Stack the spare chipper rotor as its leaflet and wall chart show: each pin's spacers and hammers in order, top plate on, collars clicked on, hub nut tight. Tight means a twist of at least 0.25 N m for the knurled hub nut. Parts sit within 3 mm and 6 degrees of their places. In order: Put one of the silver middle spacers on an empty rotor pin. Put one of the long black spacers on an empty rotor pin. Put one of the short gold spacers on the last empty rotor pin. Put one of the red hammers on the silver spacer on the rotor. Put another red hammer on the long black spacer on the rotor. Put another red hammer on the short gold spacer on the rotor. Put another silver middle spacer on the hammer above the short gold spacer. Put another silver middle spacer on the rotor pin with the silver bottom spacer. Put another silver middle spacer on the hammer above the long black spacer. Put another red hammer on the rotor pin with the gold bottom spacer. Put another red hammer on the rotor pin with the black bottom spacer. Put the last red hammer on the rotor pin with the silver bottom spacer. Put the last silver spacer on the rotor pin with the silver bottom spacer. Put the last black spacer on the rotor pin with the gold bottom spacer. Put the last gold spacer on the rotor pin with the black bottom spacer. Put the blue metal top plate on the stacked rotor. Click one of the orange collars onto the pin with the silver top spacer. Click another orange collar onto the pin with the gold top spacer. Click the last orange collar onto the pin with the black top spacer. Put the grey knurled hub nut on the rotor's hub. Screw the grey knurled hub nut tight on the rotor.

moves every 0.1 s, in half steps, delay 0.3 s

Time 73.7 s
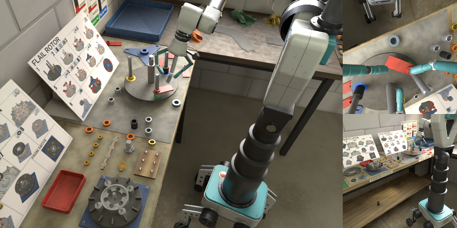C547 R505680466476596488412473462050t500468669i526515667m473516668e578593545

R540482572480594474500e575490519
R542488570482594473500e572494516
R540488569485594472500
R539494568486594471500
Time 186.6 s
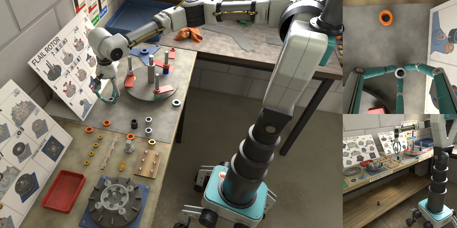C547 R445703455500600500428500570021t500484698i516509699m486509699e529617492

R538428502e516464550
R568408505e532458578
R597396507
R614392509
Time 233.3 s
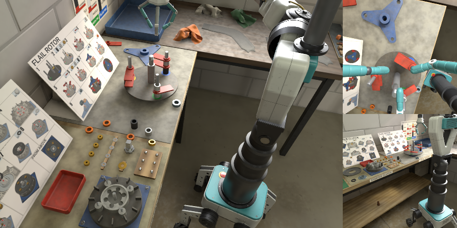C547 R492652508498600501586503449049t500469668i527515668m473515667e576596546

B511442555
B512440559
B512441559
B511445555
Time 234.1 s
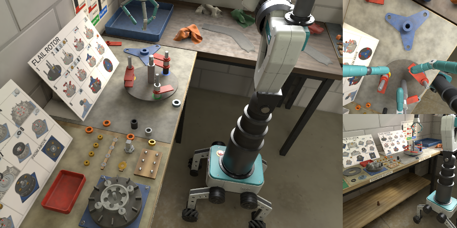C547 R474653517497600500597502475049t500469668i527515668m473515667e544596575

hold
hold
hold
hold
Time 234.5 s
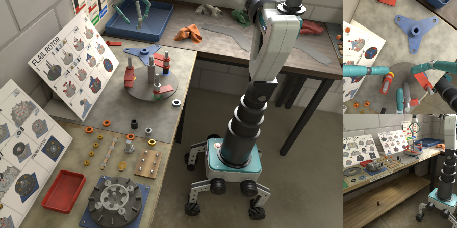C547 R468653518498600500599502483049t500469668i527515668m473515667e531596581

hold
hold
hold
hold
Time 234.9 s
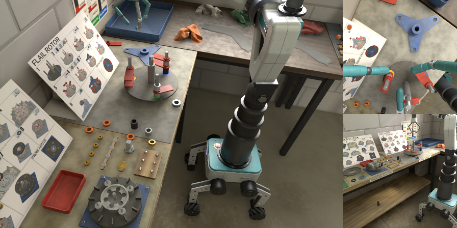C547 R468652515497600501599503483049t500469668i527515668m473515667e531596581

hold
R502498499500502500500
R496500511500508500500
R487504524499520498500
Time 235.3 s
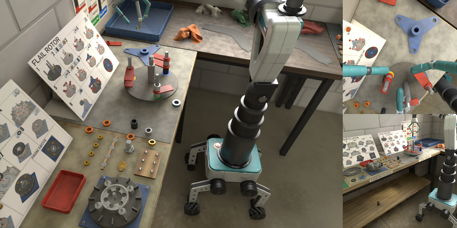C547 R468652517497600500599503483049t500469668i527515668m473515667e532596582

R480516537500548496500
R475530544500574496500
R472544552502594495500
R469554560502600495500e504520507
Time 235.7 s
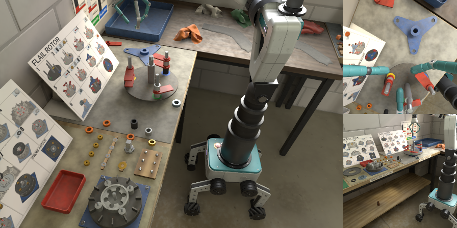C547 R466653520498600500597502476049t500469668i527515668m473515667e533596582

R465560566504604494500e503520505
R464564567505604493500e498520501
R462564568505604493500e497522499
R464564567506602495500e491526495
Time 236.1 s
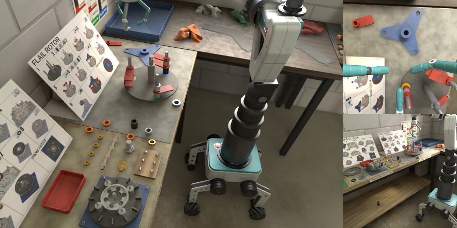C547 R461661529502600500571499430049t500469668i527515668m473515667e533599583

R465564569508602494500e489522492
R465564569510602493500
R462564568511604495500
R462564568513604496500
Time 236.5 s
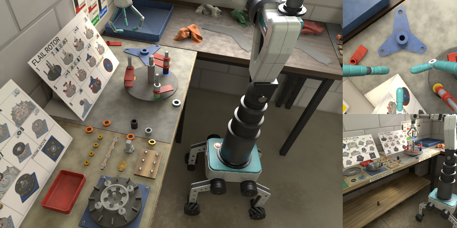C547 R455672541507600500517499401049t500469668i527515668m473515667e532602583

R465566569515602495500
R465564569515602495500e468528467
R464564567515602495500e464526458
R465560564516602497500
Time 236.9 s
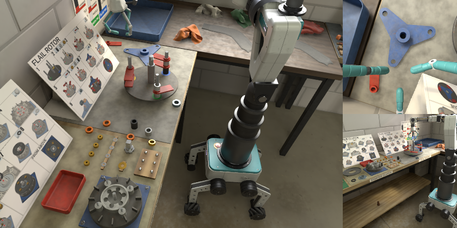C547 R448684553512599501457506410049t500469668i527515668m473515667e529607580

R470556557518600496500
R474550551518596496500
R479546544516572497500
R482540536511544499500
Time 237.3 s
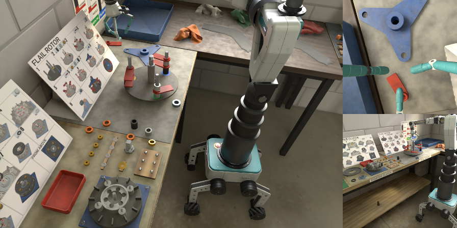C547 R442695565517599501414515452049t500469668i527515668m473515667e523611574

R491526522
R498512510503506501500
hold
hold
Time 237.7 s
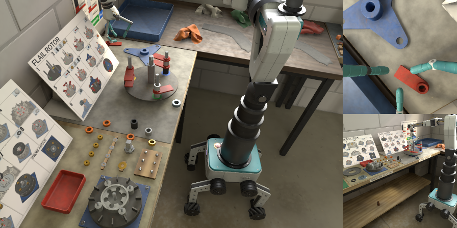C547 R438703573520598501402519490049t500469668i527515668m473515667e517617564

hold
hold
hold
R505494497
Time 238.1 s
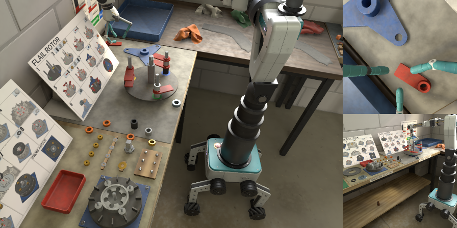C547 R438705574519598501402519492049t500469668i527515668m473515667e515618562

hold
R505494497
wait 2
R505510497
R505522497
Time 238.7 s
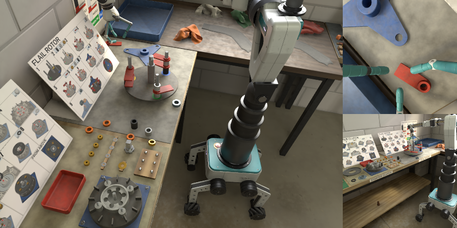C547 R438704574519598501402519492049t500469668i527515668m473515667e516618562

R505530497
R505526497
R505522497
R505518497
R505510496
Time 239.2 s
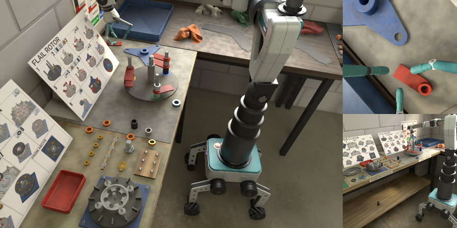C547 R438708574519598501402519492049t500469668i527515668m473515667e515620561

hold
hold
hold
R505500497t500503500i497499500m503498500
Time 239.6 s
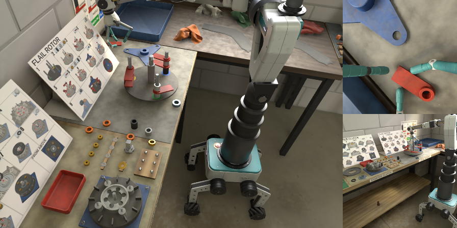C547 R438712574519598501402519492049t500469668i527515668m473515667e515622560

Rt500509500i492496500m508496500
R505502497t500512500i490494500m510494500
R505502497t500500499i499499500m501500500
R505502497t500500498i495498497m504498497
Rt500505495i489495493m511495493
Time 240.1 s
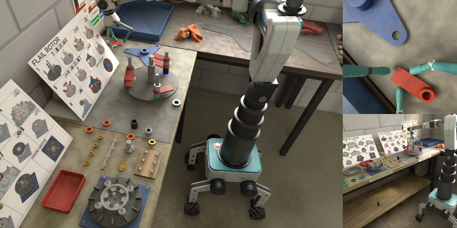C547 R438712574519598501402519492041t500474668i523514668m477513667e515622560

Rt500513492i483491490m517491490
Rt500510494i482492490m518492490
Rt500504498m518495492
R505492497t500500501i482497492
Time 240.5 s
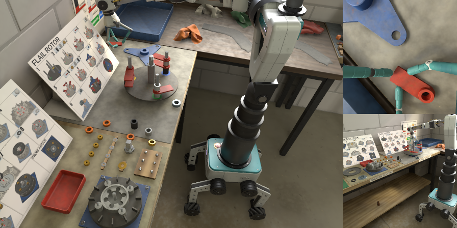C547 R438713574519598501402519492034t500480665i522510667m477510667e515623560

R505486497
R505478497
R505466497
R505456496e499478503
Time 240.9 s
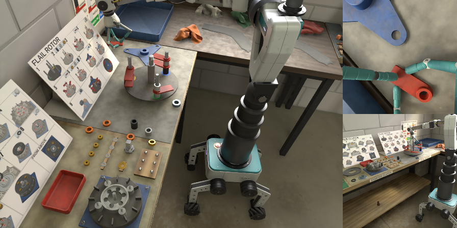C547 R438713574519598501402519492026t500489660i522506666m477506665e515623560

R503452496e500474500
R503452496
R505466497
R505478497
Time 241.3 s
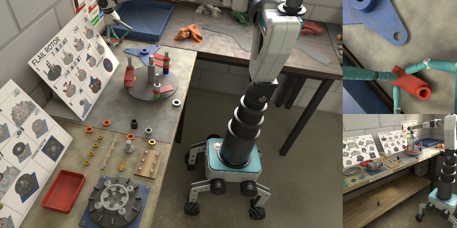C547 R438709574519598501402519492026t500489660i522506666m478506666e516621562

hold
hold
hold
R514478482
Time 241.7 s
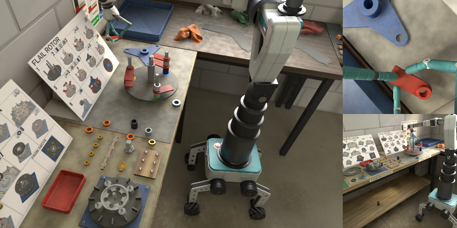C547 R438703574519598502402519492026t500489660i522506666m478506666e516617563

R525460465501498502500
R548442434499494503500
R569436408498490505500
R583438388497486504500e556466568
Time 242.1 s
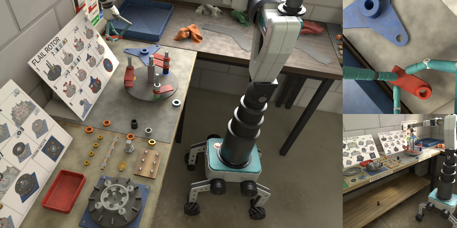C547 R439703573520598501402520492026t500489660i522506666m478506666e516616564

R589438381497486504500e546466553
R589440376496486502500
R589442376498488501500
R587442377498488501500
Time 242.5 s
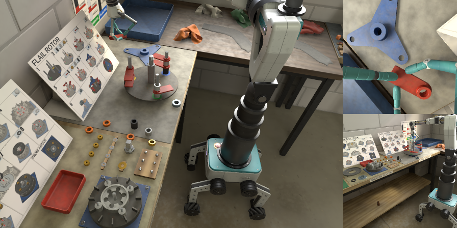C547 R448693560517599502402517487026t500489660i522506666m478506666e526610577

R587442377498488501500
R587442377496486502500e506476504
R589442376496486502500e497472495
R587440377497486504500e492468488
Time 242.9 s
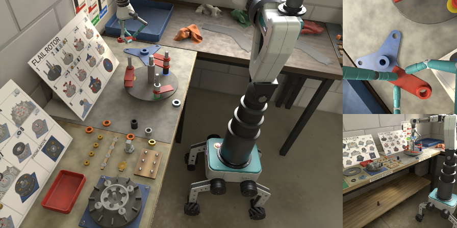C547 R462684540515599503403515479026t500489660i522506666m478506666e532605583

R589442376499486503500e483470479
R587442377499486503500e478470473
R589446376498486501500e471468463
R589452376498486501500e465470457
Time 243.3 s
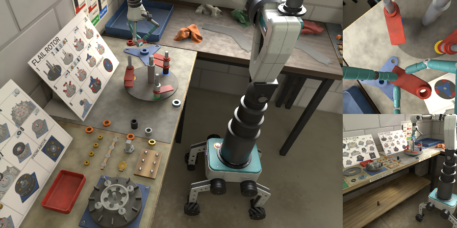C547 R477674519512599503405513471026t500489660i522506666m478506666e532601582

R590466374498486501500e460470446
R589490376499488503500
R584512381499488503500
R572532402498490501500
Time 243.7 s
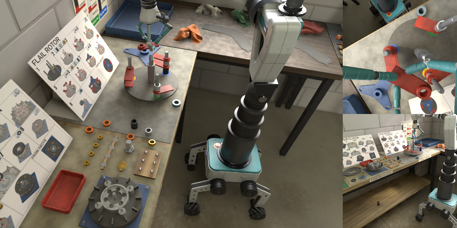C547 R491665498510599504408511463026t500489660i522506666m478506666e527595576

R553536427498492501500
R533526457
hold
hold
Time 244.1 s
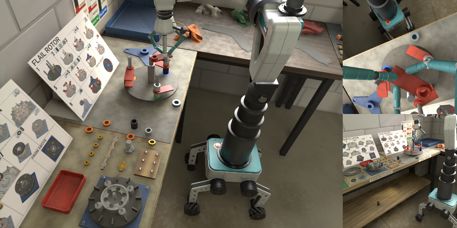C547 R506666478508600505411509456026t500489660i522506666m478506666e518592564

R501498497497500499500
hold
hold
hold
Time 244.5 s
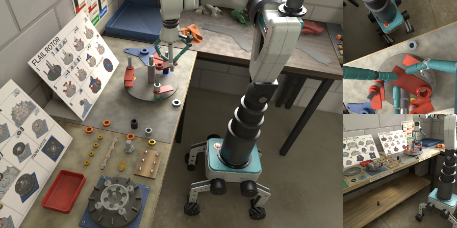C547 R509670473508600505411509455026t500489660i522506666m478506666e516594560

hold
hold
R499498498
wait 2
R502498499
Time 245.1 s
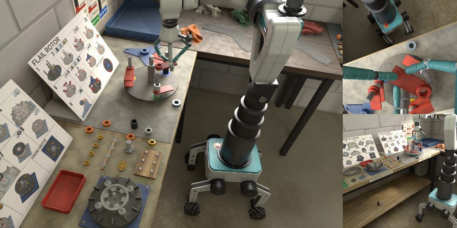C547 R509670473508600504411509454026t500489660i522506666m478506666e516594560

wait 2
R498502483501500502500
R495506467
R493510459500498504500
R495512462
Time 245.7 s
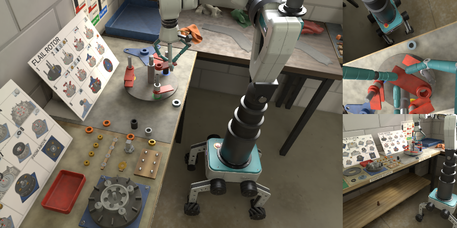C547 R509670473508600504411509454026t500489660i522506666m478506666e516594560

R498516477
R500518487
R500520496
R501518497
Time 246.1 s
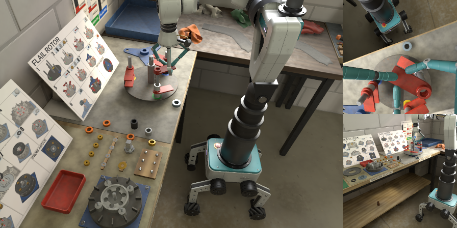C547 R508672468507600504412508454026t500489660i522506666m478506666e513595555

R502512499
hold
hold
hold
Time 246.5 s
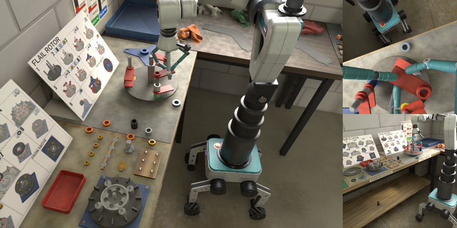C547 R507676466506600504412507454026t500489660i522506666m478506666e512597554

R503514496e500504500
R501532497
R501546497
R501550497
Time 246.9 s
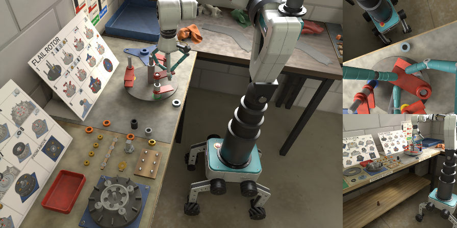C547 R507677466506600504412507454026t500489660i522506666m478506666e512598554

R503542496
R504532498
hold
hold
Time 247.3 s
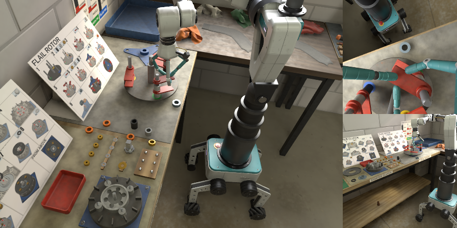C547 R507685466506600504412507454026t500489660i522506666m477506666e511601554

R501500497
hold
hold
hold
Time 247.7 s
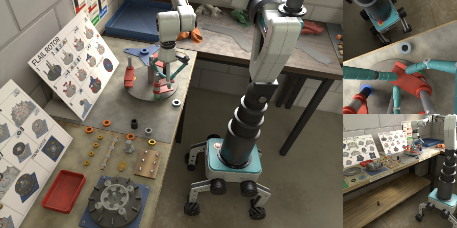C547 R507688466506600504412507454026t500489660i522506666m477506666e511604554

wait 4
R504496498i484495492m516495492
Rt500495502i489499495m511498495
Rt500487506i499504500m501504500
R502496499t500482507i505508502m495507502
Rt500485506i506508502m495508502
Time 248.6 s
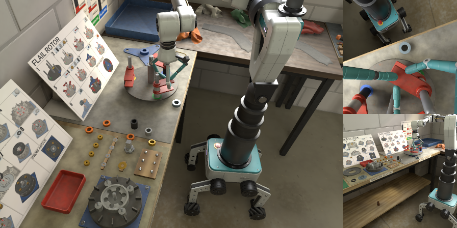C547 R507688466506600504412507454026t500489660i522505666m477505666e511604554

R501494497t500494502i504507502m496507502
R501476497i501503500m500504500
R501450497
R501412497
